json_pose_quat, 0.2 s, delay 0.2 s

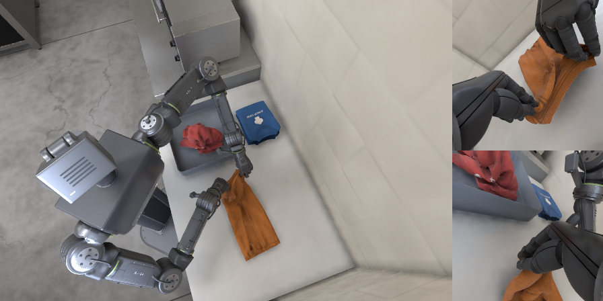R 290 191 86, 1 4 -100, 0 100 4, 1, tips 13 31 106, 19 43 106, 4 46 106, -11 39 103, -23 40 91. L 361 296 88, 6 -5 -100, -75 66 -8, 0, tips 11 -37 105, 19 -44 106, 3 -47 105, -11 -38 102, -23 -40 91. Base. Camera 488 -47 1208, -20 34 -92, 92 40 -5
{"right": {"position": [0.290, 0.191, 0.086], "rotation": [0.005, 0.003, 1.000, 0.021], "gripper": 0.001, "thumb": [0.013, 0.031, 0.106], "index": [0.019, 0.043, 0.106], "middle": [0.004, 0.046, 0.106], "ring": [-0.011, 0.039, 0.103], "little": [-0.023, 0.040, 0.091]}, "left": {"position": [0.361, 0.296, 0.088], "rotation": [0.018, -0.411, 0.911, -0.038], "gripper": 0.000, "thumb": [0.011, -0.037, 0.105], "index": [0.019, -0.044, 0.106], "middle": [0.003, -0.047, 0.105], "ring": [-0.011, -0.038, 0.102], "little": [-0.023, -0.040, 0.091]}, "base": [0.000, 0.000, 0.000]}

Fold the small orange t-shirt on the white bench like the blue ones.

{"right": {"position": [0.297, 0.184, 0.095], "rotation": [0.003, 0.007, 1.000, 0.026], "gripper": 0.000, "thumb": [0.015, 0.058, 0.094], "index": [0.016, 0.028, 0.099], "middle": [0.004, 0.038, 0.102], "ring": [-0.011, 0.039, 0.102]}, "left": {"position": [0.368, 0.291, 0.097], "rotation": [0.019, -0.414, 0.909, -0.044], "thumb": [0.016, -0.061, 0.093], "index": [0.016, -0.028, 0.099], "middle": [0.004, -0.041, 0.102], "ring": [-0.010, -0.039, 0.102]}}
